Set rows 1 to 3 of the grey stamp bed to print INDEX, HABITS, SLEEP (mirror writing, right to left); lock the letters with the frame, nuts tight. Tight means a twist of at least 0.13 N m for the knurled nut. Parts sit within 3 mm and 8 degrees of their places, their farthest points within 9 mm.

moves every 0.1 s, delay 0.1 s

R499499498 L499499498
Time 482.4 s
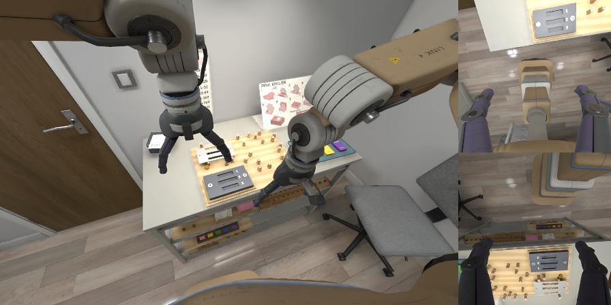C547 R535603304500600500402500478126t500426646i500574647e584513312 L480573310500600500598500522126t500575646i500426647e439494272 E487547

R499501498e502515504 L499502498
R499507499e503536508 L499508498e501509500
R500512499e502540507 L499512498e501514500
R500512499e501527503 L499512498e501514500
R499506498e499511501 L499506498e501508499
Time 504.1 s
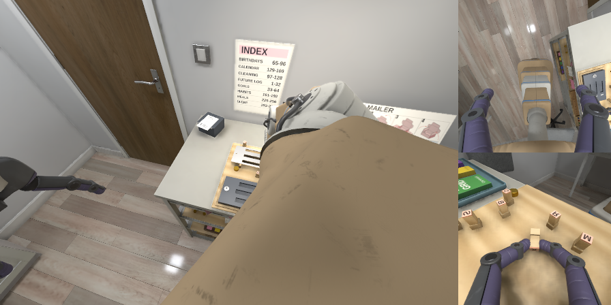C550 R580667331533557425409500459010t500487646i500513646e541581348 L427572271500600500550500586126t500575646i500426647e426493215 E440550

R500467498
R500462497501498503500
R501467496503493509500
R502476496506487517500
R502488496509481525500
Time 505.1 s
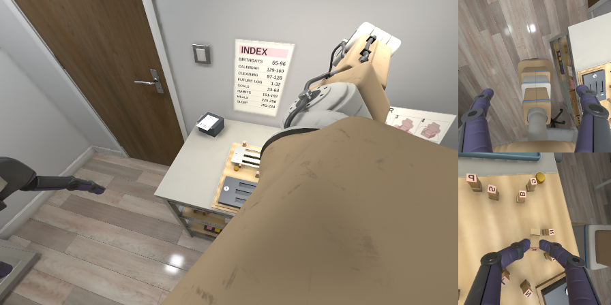C550 R580651331513590458453468418010t500487646i500513646e574535349 L426572271500600500550500586126t500575646i500426647e426493215 E440550

R503498497512477532500
R504498498510479528500
R504498498508485520500e509501492
R503498498505490514500e505504496
R502499499505492511500e493509508
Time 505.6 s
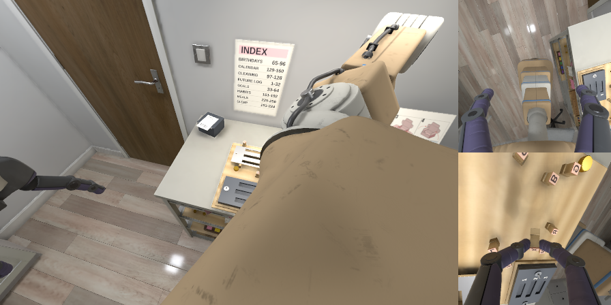C550 R580651331481595474500473404010t500487646i500513646e583528342 L426572271500600500550500586126t500575646i500426647e426493215 E440550

R502499501505492510500e477519522
R502499500504492511500
R501500498504491513500
R501500498505490514500
R500500497506490515500
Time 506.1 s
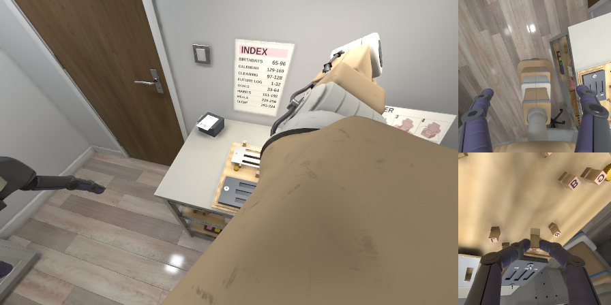C550 R582651332465591476522483404010t500487646i500513646e574540350 L426572271500600500550500586126t500575646i500426647e426493215 E440550

R498501496506490516500e508548483
R497510495504491515500e519539472
R498521496504493512500e526534464
R501524498503496506500e522527466
R502521499e515521474
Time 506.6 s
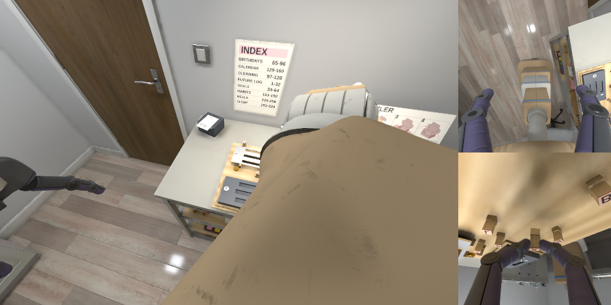C550 R580657331448582476540499409010t500487646i500513646e579563340 L426572271500600500550500586126t500575646i500426647e425493215 E440550

R501515500e509514481
R500507500501501500500e505506490
R500502499e502502495
R499500498
hold
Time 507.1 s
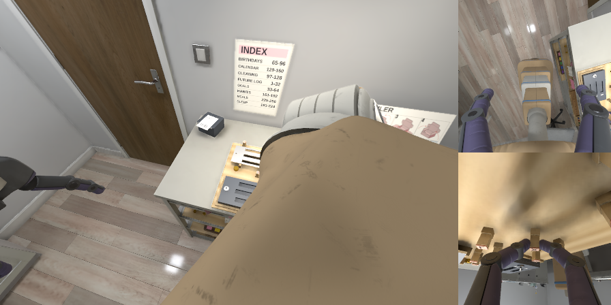C550 R581663332447582476540500408010t500487646i500513646e583569331 L426572271500600500550500586126t500575646i500426647e426493215 E440550

hold
hold
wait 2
R498499498
hold
hold
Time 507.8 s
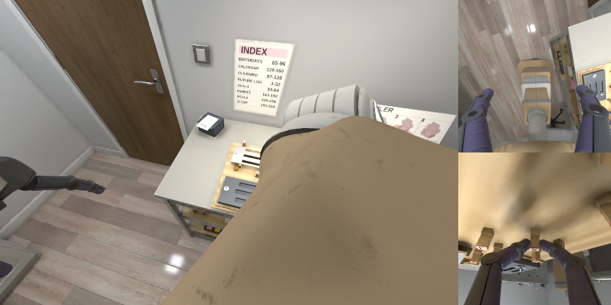C550 R581664332447582477540500408009t500487646i500513646e583569332 L426572271500600500550500586126t500575646i500426647e426493215 E440550

Rt500511495i500484493
Rt500505498i500493497
Rt500499500i500501500
Rt500497500i500502500
Rt500495500i500504500
Rt500496500
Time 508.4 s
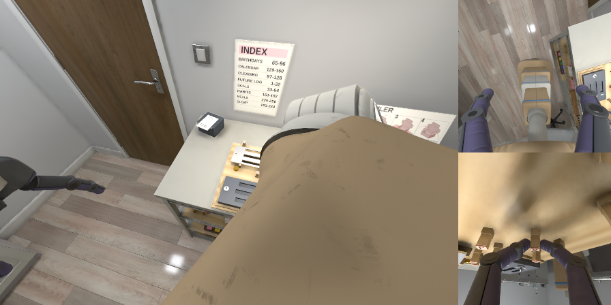C550 R581664332447582477540500408014t500485646i500515646e583569332 L426572271500600500550500586126t500575646i500426647e426493215 E440550

Rt500497500
Rt500498500i500502500
hold
R500495499
R500490499i500501500
R499479498
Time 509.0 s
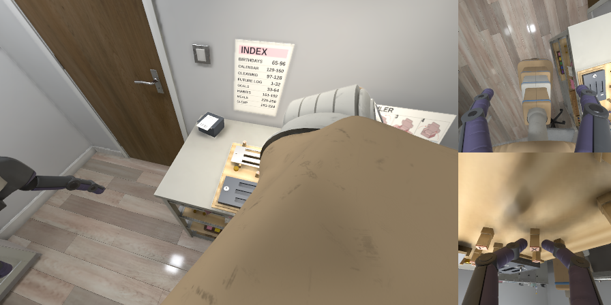C550 R581663332447582477540500408022t500481646i500519646e583569332 L426572271500600500550500586126t500575646i500426647e426493215 E440550

R499468498e493467525
R499461499e494462523
R498459498e493465519
R499468498e495475511
R499481498
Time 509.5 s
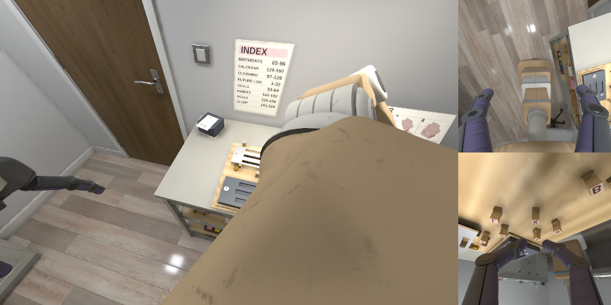C550 R581647332448582477540500408022t500481646i500519646e579552344 L426572271500600500550500586126t500575646i500426647e426493215 E440550

R500491498
R500496498
hold
hold
hold
R499499499501500500500
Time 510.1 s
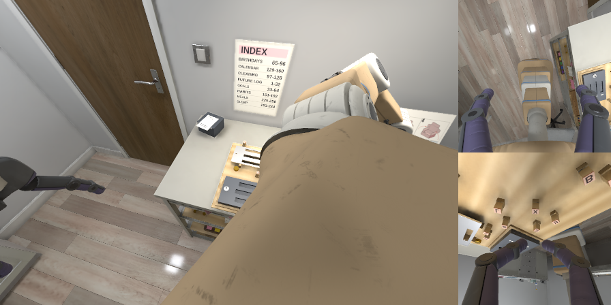C550 R580643332447582477540500408022t500481646i500519646e578548345 L426572271500600500550500586126t500575646i500426647e426493215 E440550

R499501502502500499500
R497503507503500498500
R495506513504500497500
R494507518505500496500
R494508523507501494500
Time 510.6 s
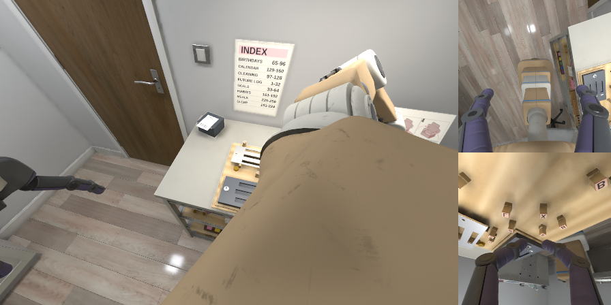C550 R579645336450585481540503409022t500481646i500519646e577547347 L426572271500600500550500586126t500575646i500426647e425493215 E440550

R494507526508501493500
R495505528509501492500
R497502528510501491500
R500499527510502489500e493476505 Le502501503
R503495525510502488500e497471501
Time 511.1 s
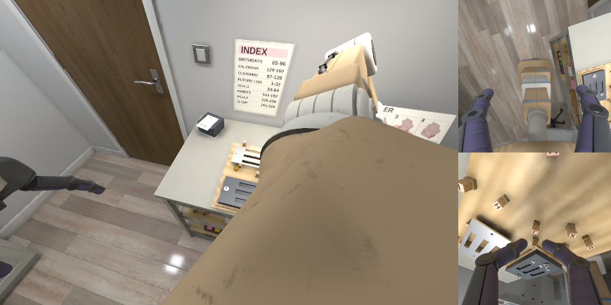C550 R577649352463593496540512409023t500481646i500519646e571540351 L426572271500600500550500586126t500575646i500426647e426493215 E440550

R506491522510503487500e502467497
R508489514508504487500e506469493
R510488506506503488500e508471490
R511488497505503489500e512474486
R510488488503503490500e516478482
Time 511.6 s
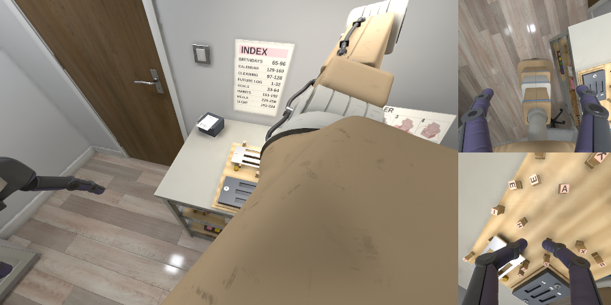C550 R582645361485598511538516409023t500480646i500519646e573524349 L426572271500600500550500586126t500575646i500426647e426493215 E440550

R508491480500503491500e519482479
R505493474498502493500e521488477
R501496469496501495500e522493476
R497498466495500496500e521498477
R494499466495499497500e520501477
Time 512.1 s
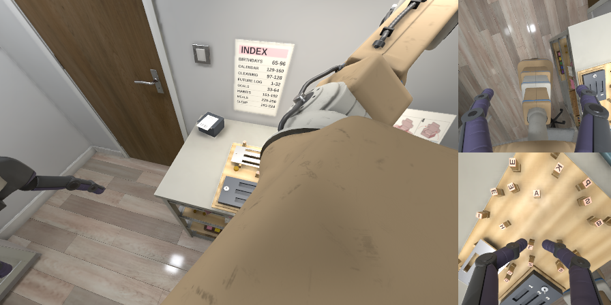C550 R584642346499600509536508407023t500480646i500519646e586515335 L426572271500600500550500586126t500575646i500426647e425493215 E440550

R492500468495498498500e517504480
R492500472495498500500e514506483
R492500476496498500500e511506486
R493500482497498500500e508506490
R495500488498499501500e505505494
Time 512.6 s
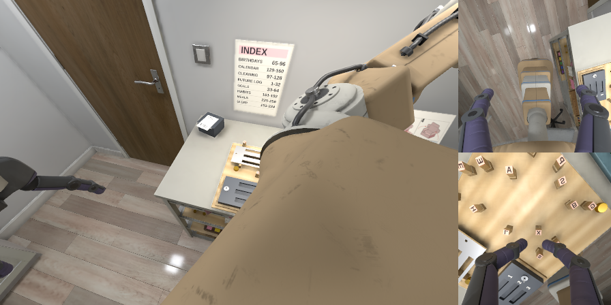C550 R580642333501600501540501408023t500480646i500519646e593518325 L426572271500600500550500586126t500575646i500426647e426493215 E440550

R497499493e502504497
R499499497499500500500
hold
hold
hold
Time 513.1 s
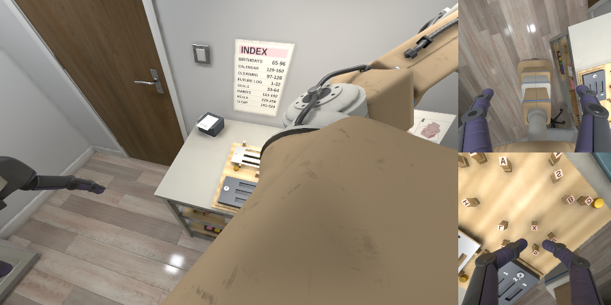C550 R579642331500600500540500408023t500480646i500519646e594518324 L426572271500600500550500586126t500575646i500426647e426493215 E440550

hold
hold
R501499499
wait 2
R500498499500495500500t500499500
R500498499500489500500t500503499i500495498
R501499498500476500500t500499500i500499500
R501500498501463500500t500504499i500493498
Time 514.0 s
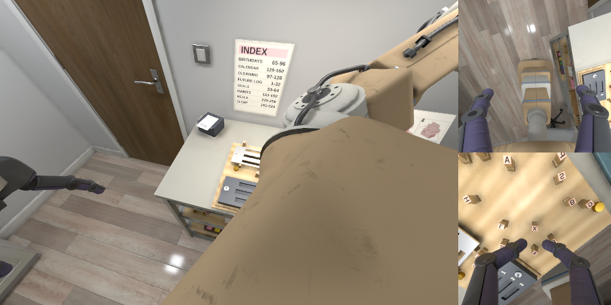C550 R579642331500600500547500412022t500481645i500519646e593518325 L426572271500600500550500586126t500575646i500426647e426493215 E440550

R501505499501455501500t500508497i500488496e498505506
R501510499500452500500t500512496i500483493e497511510
R500515498500450500500t500497502i500505502
R500519499500450500500
R501520500501452500500t500492503e485522525
